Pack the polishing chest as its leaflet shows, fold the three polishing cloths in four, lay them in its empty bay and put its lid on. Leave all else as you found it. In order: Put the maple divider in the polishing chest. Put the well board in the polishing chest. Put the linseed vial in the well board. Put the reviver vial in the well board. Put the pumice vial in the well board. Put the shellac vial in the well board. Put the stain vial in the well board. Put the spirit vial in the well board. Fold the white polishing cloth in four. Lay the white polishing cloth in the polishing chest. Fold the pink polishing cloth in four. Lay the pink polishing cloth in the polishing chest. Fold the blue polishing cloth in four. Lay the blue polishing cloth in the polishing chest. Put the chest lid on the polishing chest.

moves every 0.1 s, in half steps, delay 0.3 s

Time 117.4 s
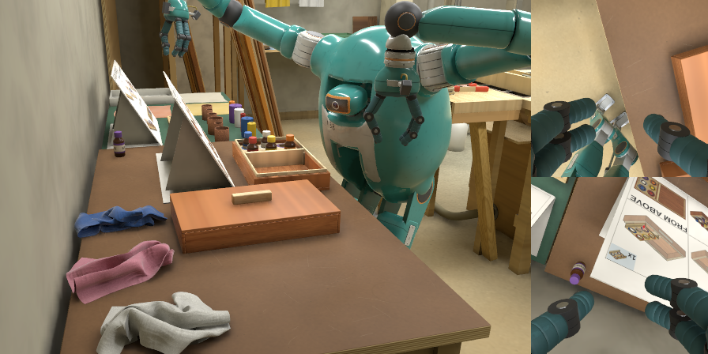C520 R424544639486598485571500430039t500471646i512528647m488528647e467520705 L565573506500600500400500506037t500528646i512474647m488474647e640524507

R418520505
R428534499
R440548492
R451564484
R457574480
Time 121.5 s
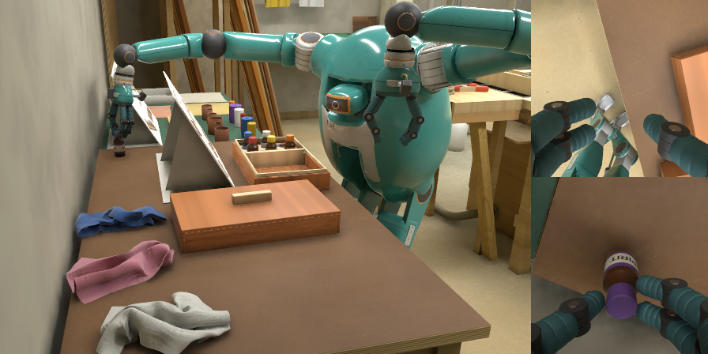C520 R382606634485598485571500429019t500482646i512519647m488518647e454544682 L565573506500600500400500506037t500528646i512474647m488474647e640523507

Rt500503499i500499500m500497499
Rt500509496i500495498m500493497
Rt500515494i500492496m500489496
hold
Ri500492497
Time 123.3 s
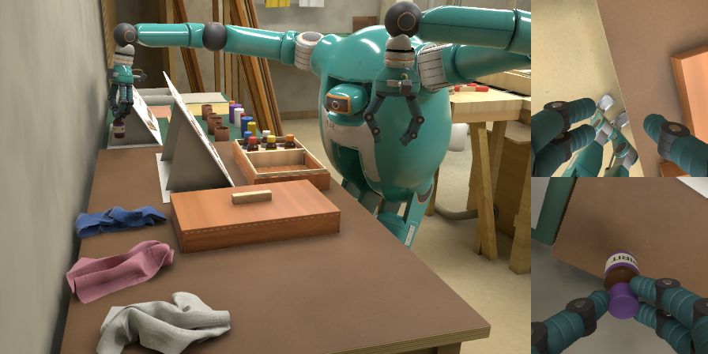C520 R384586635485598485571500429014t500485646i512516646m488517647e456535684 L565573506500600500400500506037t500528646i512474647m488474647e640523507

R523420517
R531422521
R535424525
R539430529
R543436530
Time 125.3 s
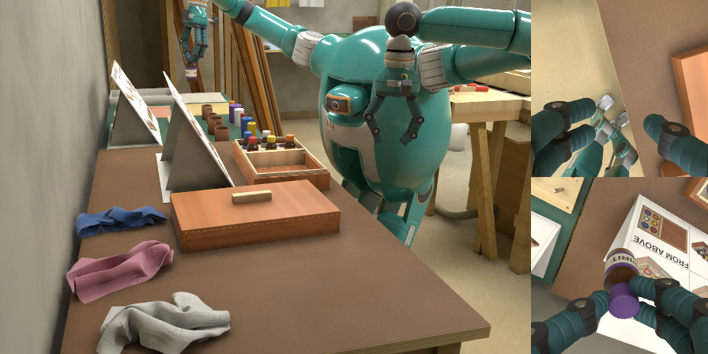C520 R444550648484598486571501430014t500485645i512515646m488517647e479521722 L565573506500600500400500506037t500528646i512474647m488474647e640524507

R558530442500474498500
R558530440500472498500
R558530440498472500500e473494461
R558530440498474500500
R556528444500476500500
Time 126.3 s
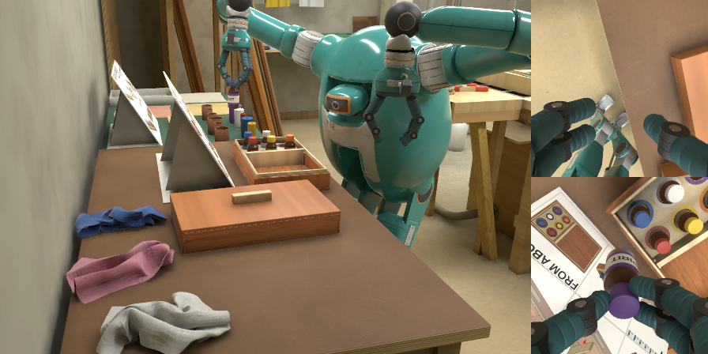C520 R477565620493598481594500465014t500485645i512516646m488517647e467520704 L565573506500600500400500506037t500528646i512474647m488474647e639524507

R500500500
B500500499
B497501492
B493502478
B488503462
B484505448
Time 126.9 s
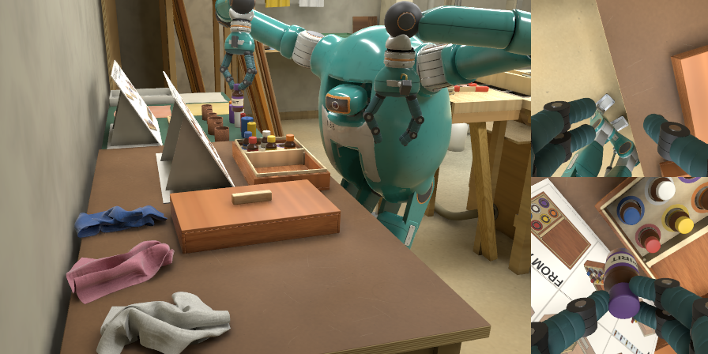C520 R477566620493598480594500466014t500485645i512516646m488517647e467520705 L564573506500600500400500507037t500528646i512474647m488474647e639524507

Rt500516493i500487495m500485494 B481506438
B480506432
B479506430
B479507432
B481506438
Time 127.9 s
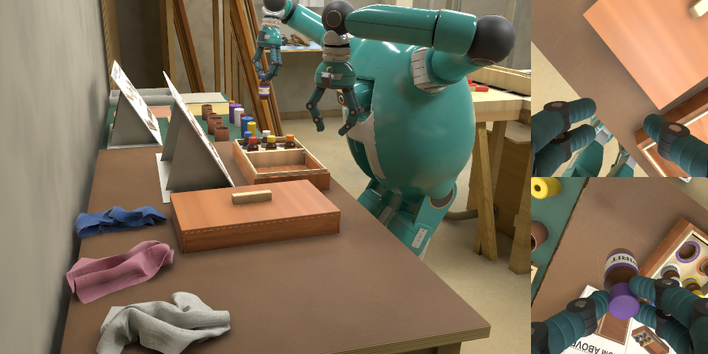C520 R499565667486598484573500431014t500485645i512515646m488517647e524520750 L534573529500600500411500546037t500528646i512474647m488474647e601524500

hold
hold
hold
hold
hold
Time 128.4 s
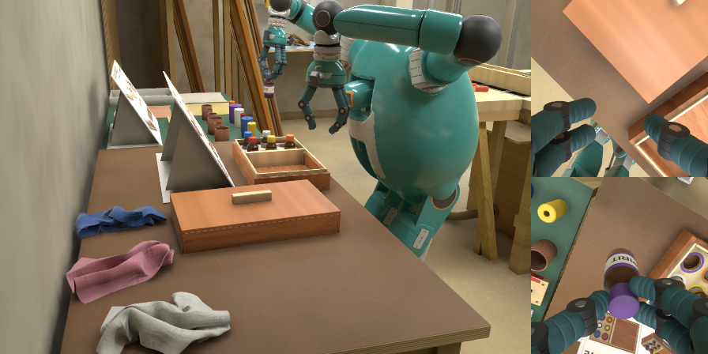C520 R501566671485598486571500429014t500485645i512515646m488517647e527520751 L532573531500600500412500548037t500528646i512474647m488474647e600524500

R500500498
R504504488500498500500
R509510476500494500500
R511516462500490500500
R514522452500486500500
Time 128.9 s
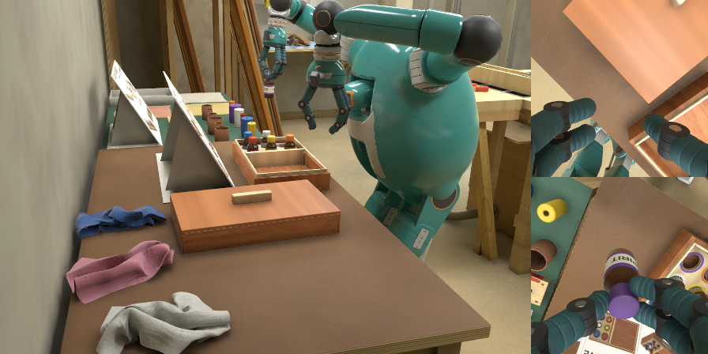C520 R501566670485598486571500430014t500485645i512515646m488517647e526520751 L532573531500600500412500548037t500528646i512474647m488474647e600524500

R518524447500486500500
R518522445498486500500
R518522447498486498500
R518524447498486498500
R518524447500486500500e462504451
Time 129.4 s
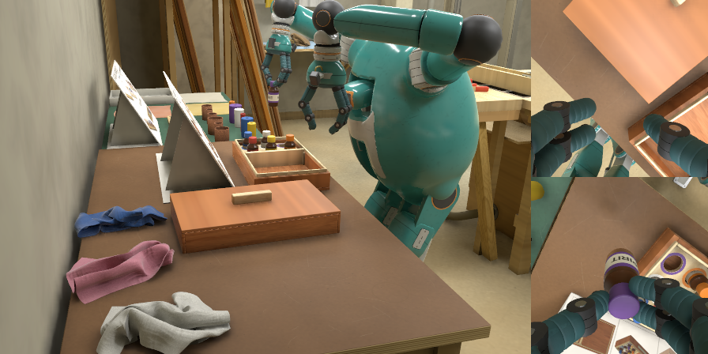C520 R506572657487598484579500438014t500485645i512515646m488517647e515521741 L532573531500600500412500548037t500528646i512474647m488474647e600524500

R516524447500486500500e466500451
R516524447498490500500e468504447
R516528449498494500500
R514530454500496500500
R511536458
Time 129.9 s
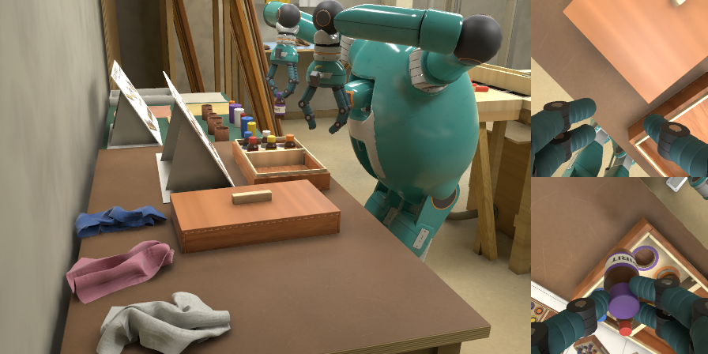C520 R511579641490598482586499449014t500485645i512515646m488517647e505523727 L532574531500600500412500548037t500528646i512474647m488474647e600524500

R507542468
R505546478
R504542490
R502532498
R500516500
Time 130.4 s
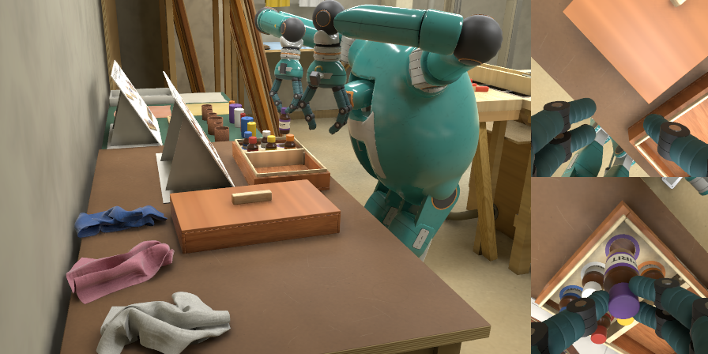C520 R513589632491598482586499450014t500485645i512515646m488517647e499528715 L532573531500600500412500548037t500528646i512474647m488474647e600524500

hold
R500500500
Rt500515494i500487494
hold
R500504502
R500508504
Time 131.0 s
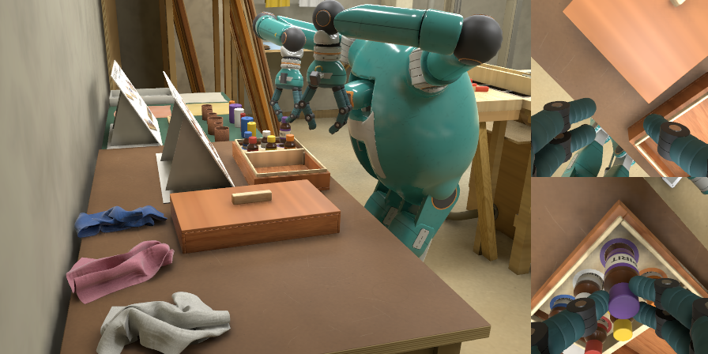C520 R513593632491598482586499450014t500485646i512515646m488517647e498531714 L532573531500600500412500548037t500528646i512474647m488474647e600524500

R500510504
R500510502
R500510500
R500512500
R500512500
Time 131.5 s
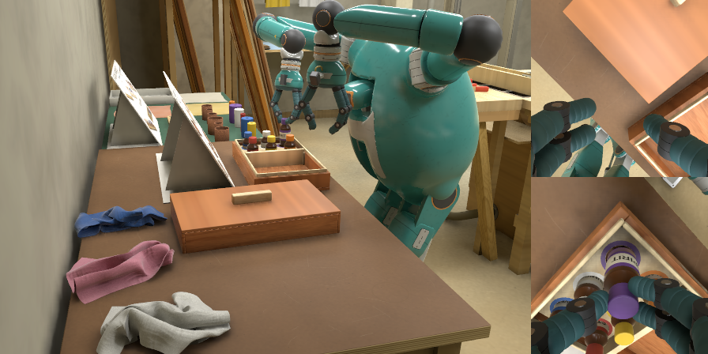C520 R513595633490598482586499450014t500485646i512515646m488516647e498532715 L532573531500600500412500548037t500528646i512474647m488474647e600524500

R500510500
R500510500
R500510500
R500510500
R500512500
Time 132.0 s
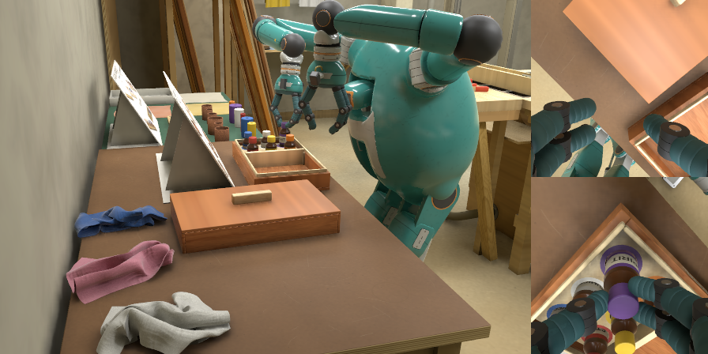C520 R513598632491598482586499450014t500485646i512515646m488516647e497534715 L532573531500600500412500548037t500528646i512474647m488474647e600524500

R500512500
R500510500
R500510500
R500510500
R500510500
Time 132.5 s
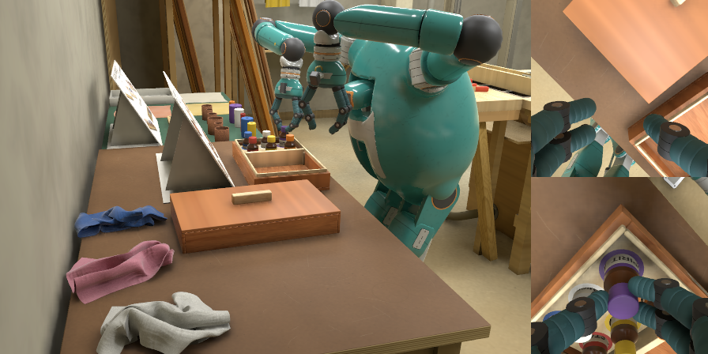C520 R513602632490598482586499450014t500485646i512515646m488516647e497536714 L532573531500600500412500548037t500528646i512474647m488474647e600524500

R500510500
hold
R500500500
hold
R500500500i500489496
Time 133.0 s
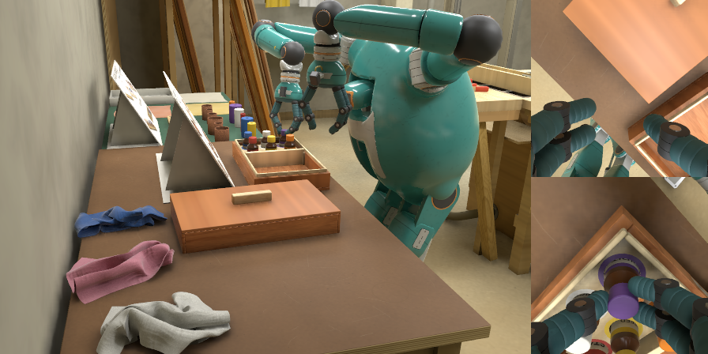C520 R513604632490598482586499450013t500485646i512515646m488516647e497538714 L532573531500600500412500548037t500528646i512474647m488474647e600524500

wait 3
Rt500515494i500490496m500487495
Rt500507497i500495498m500494498
Rt500499500i500501500m500501500
Rt500498500i500502500m500502500
Rt500497500i500503500m500503500
Rt500496500i500504500m500503500
Rt500489499i500510500m500509499
Rt500491500m500508500
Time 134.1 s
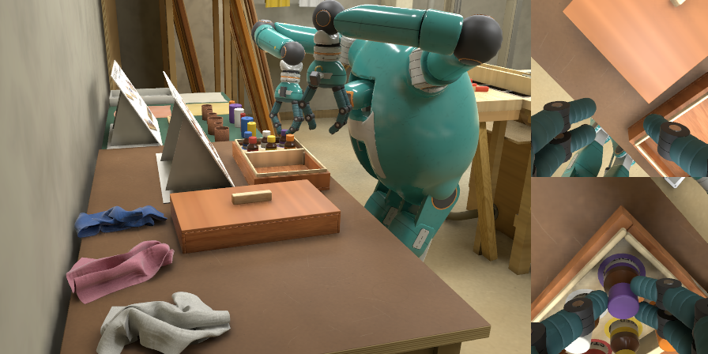C520 R513604632491598482586499450019t500482646i512517646m488519647e497538714 L532573531500600500412500548037t500528646i512474647m488474647e600524500

Ri500506501m500505500
Rt500498500
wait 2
R500484500 L494498506500506500500
R500466500 L486496513500512500500
R500446500 L477494521500520500500
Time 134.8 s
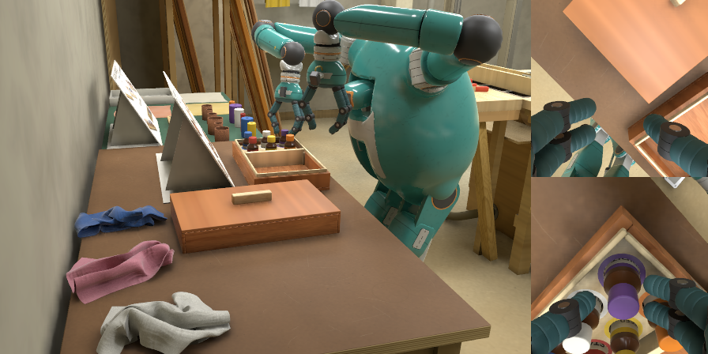C520 R513604632491598482586499450037t500473646i512527647m488527647e497538714 L532573531500600500412500548037t500528646i512474647m488474647e600524500

R498432502500498500500 L471494527500526500500
R494426506 L469492531500528500500
R490428510502498500500 L469492531498528500500
R484430513508492496500 L469492531498526500500
R479432517512484494500 L469492531500526500500
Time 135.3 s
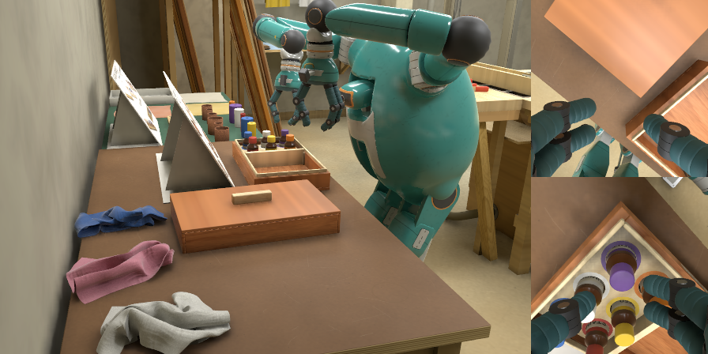C520 R513591633491598481587499450037t500473646i512527647m488527647e499529716 L526572536500600500422500562037t500528646i512474647m488474647e591524501

R475434523514480494500 L469492529500528500500
R473434525514480494500 L469492529500528500500
R471434527514480494500e510470496 L469492531500528500500
R471438527514482496500 L469492529500526500500
R475450521512486496500 L475494523500522502500
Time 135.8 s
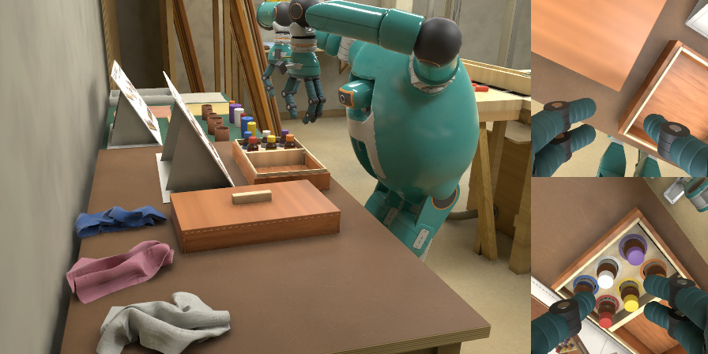C520 R508572638496599489592500461037t500473646i512527647m488527647e502522718 L518570544500600500440500580037t500528646i512474647m488474647e578525504

R483464515510490498500 L483496515500516502500
R492482508506494498500 L492498508
L498498504500502500500
hold
L500500500
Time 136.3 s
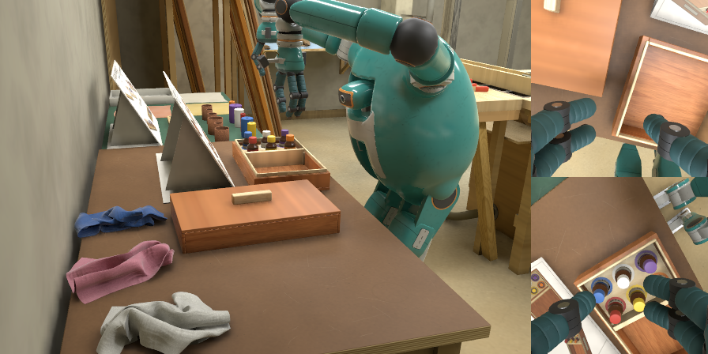C520 R502558644500600499597500474037t500473646i512527647m488527647e503517717 L512568550500600500457500590037t500528646i512474647m488474647e571525507

hold
B500501500
R500500500 B501504500
B501507500
B502509500
B502511500
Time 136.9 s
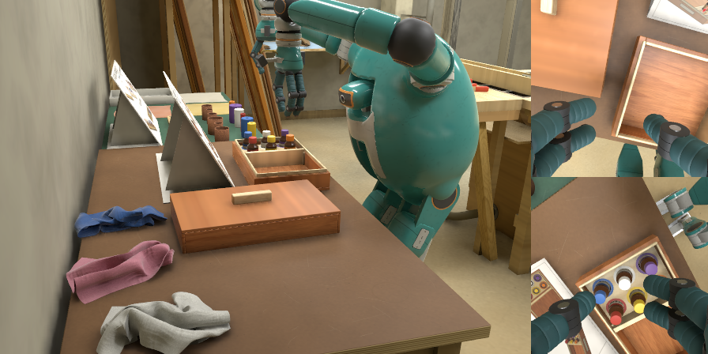C520 R502558644500600500597500475037t500473646i512527647m488527647e503517716 L511568550500600500458500591037t500528646i512474647m488474647e571525506

B503514500
B503517500
B504519500
B504521500
B505523500
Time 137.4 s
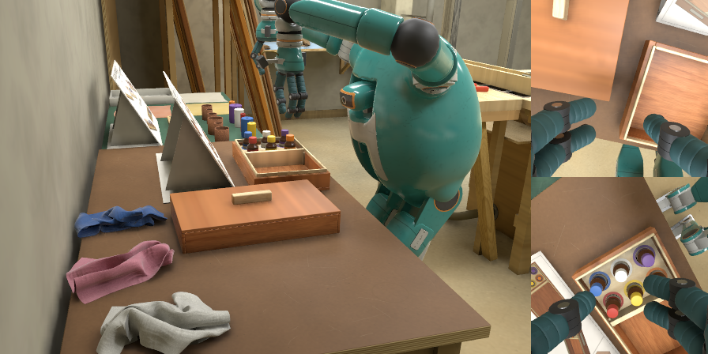C520 R502558638500600500597500475037t500473646i512527647m488527647e503517709 L512568544500600500458500591037t500528646i512474647m488474647e571525500

B505526500
B505528501
B506529501
B506531500
B506533500
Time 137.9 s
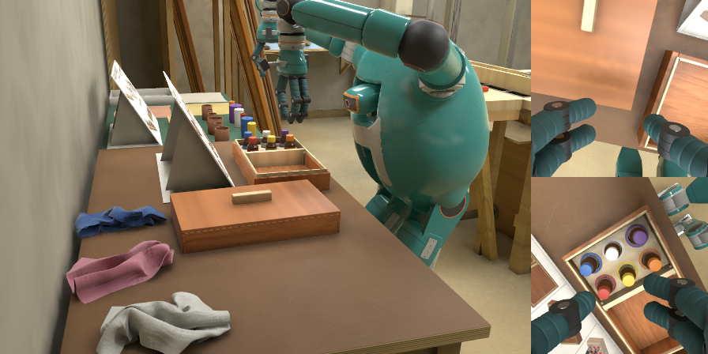C520 R503558625500600500597500475037t500473646i512527647m488527647e504517696 L513568531500600500458500591037t500528646i512474647m488474647e572525486

B507534500
B507535500
B507537500
B507538500
B508538500
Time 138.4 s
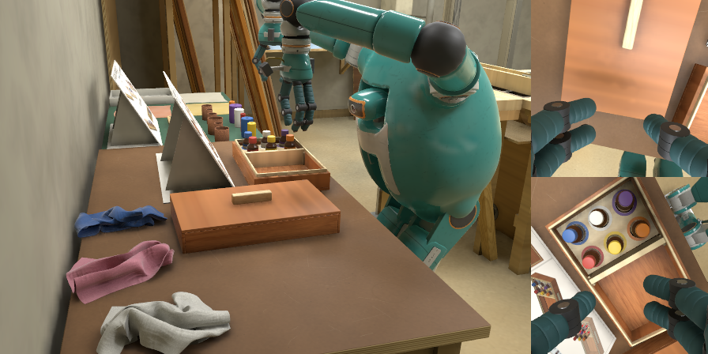C520 R505558606500600500597500475037t500473646i512527647m488527647e506517678 L514568513500600500457500590037t500528646i512474647m488474647e574525468

B508539500
B508540501
B508540501
B508540500
B508540500
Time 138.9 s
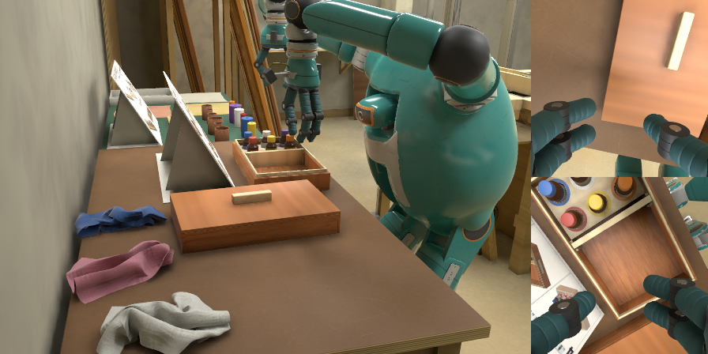C520 R506558583500600500597500475037t500473646i512527647m488527647e507517656 L516568490500600500457500590037t500528646i512474647m488474647e575525446

B508540500
B508539500
B507539500
B507538500
B507537500
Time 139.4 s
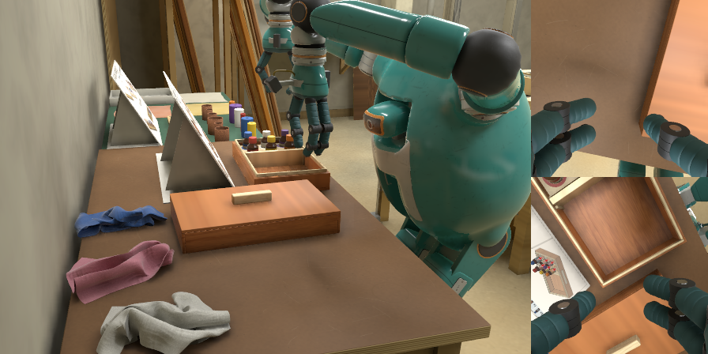C520 R508558563500600500597500475037t500473646i512527647m488527647e509517634 L518568469500600500457500590037t500528646i512474647m488474647e577525424

B507536501
B507535501
B507534500
B507532500
B506530500
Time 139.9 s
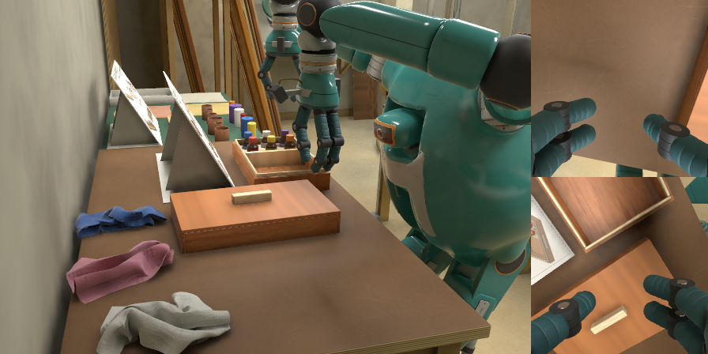C520 R510558542500600500597500475037t500473646i512527647m488527647e510517613 L520568449500600500457500590037t500528646i512474647m488474647e579525404

B505529500
B505527500
B505525500
B505522500
B504520500
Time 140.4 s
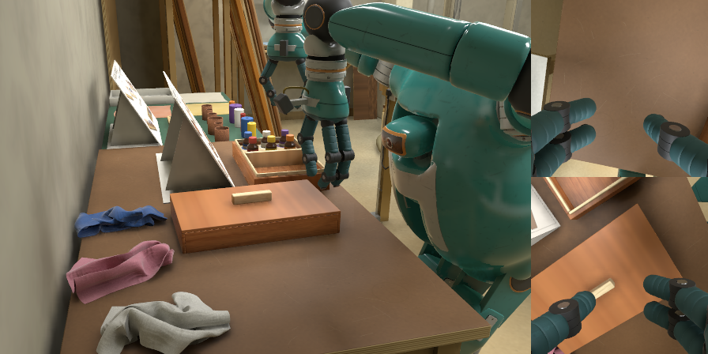C520 R511558525500600500597500475037t500473646i512527647m488527647e512517597 L521568432500600500457500590037t500528646i512474647m488474647e580525387

B503518500
B503516500
B503513500
B502510500
B501508500
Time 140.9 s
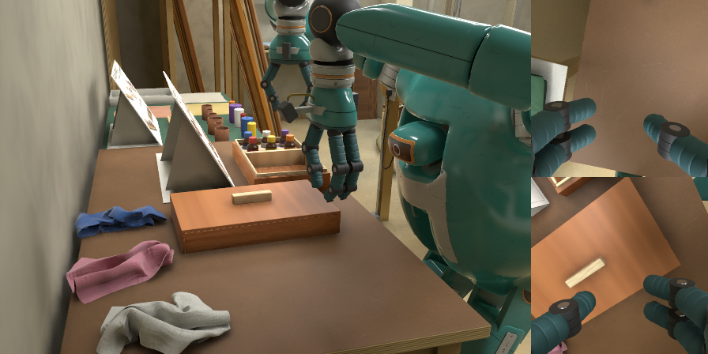C520 R512558513500600500597500475037t500473646i512527647m488527647e512517586 L522568420500600500457500590037t500528646i512474647m488474647e581525376

B501505500
hold
hold
hold
hold
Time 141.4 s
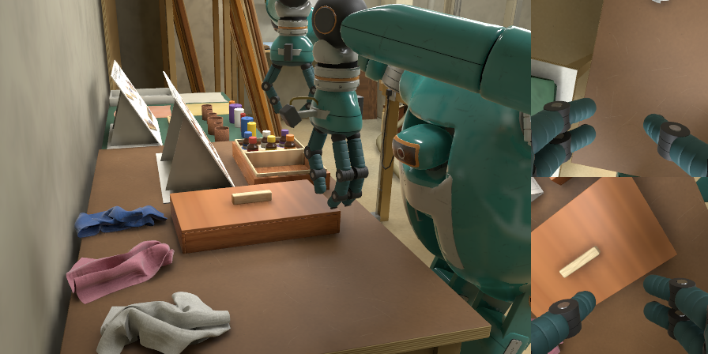C520 R512558509500600500597500475037t500473646i512527647m488527647e513517582 L522568415500600500457500590037t500528646i512474647m488474647e581525373

hold
hold
hold
L498502502t500499500i500501500m500501500
L486508504500502500500
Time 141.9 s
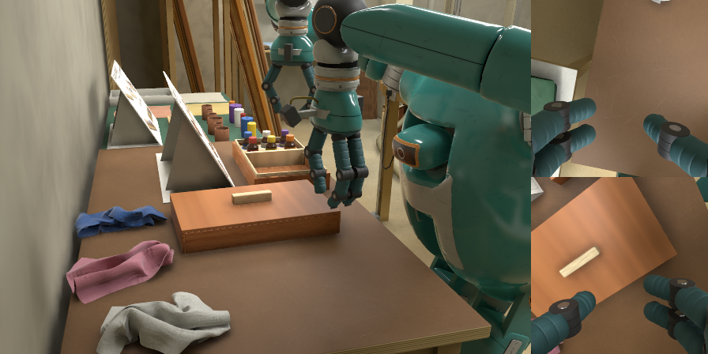C520 R512558509500600500597500475037t500473646i512527647m488527647e513517582 L522568416500600500457500590037t500528646i512474647m488474647e581525373

L472516507500506500500
L453526514500510500500
L439532518500512500500
L433536520500514500500
L433536520498514500500
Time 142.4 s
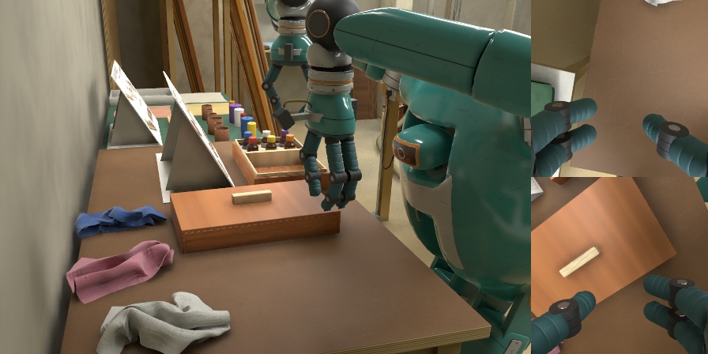C520 R512558509500600500597500475037t500473646i512527647m488527647e513517582 L516571417500600500461500592035t500527646i512475647m488475647e576527375

L435536520498514502500
L435536520500514502500
L433536520500514502500
L433536520500512502500
L435536520500512502500
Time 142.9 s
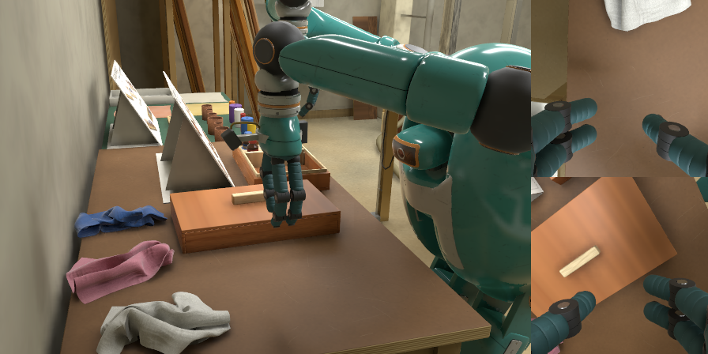C520 R512558509500600500597500475037t500473646i512527647m488527647e513517582 L500580422500600500472500596035t500527646i512475647m488475647e561533384

L435536518500514502500
L435536518498514502500
L439538518498512502500
L445544516500510502500
L454552512500508500500
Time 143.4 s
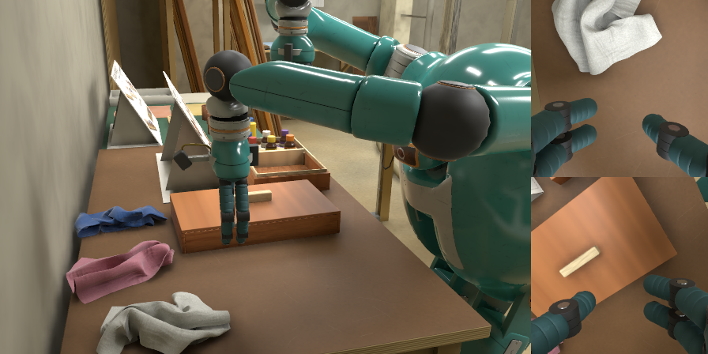C520 R512558509500600500597500475037t500473646i512527647m488527647e513517582 L482590428500600500484500599035t500527646i512475647m488475647e549539398

L462562509
L470564507
L476554503498500502500
L484540501
L494522502500500502500
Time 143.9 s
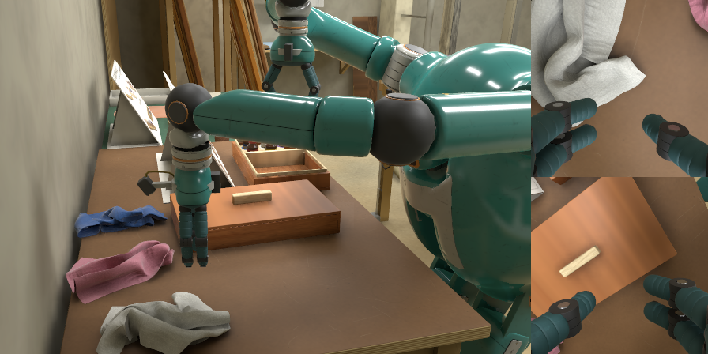C520 R512558509500600500597500475037t500473646i512527647m488527647e513517582 L469605431501600501491500600035t500527646i512475647m488475647e540547411

hold
hold
hold
L498500500
L498504500500496500500
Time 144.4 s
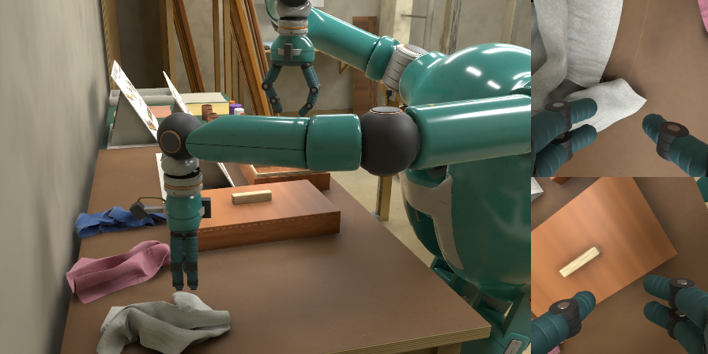C520 R512558509500600500597500475037t500473646i512527647m488527647e513517582 L467612432500600500491500600035t500527646i512475647m488475647e539550414

L500508502500494500500
L502512502500492500500
L502512502500490500500
L502510502500492500500
L502510502500492500500
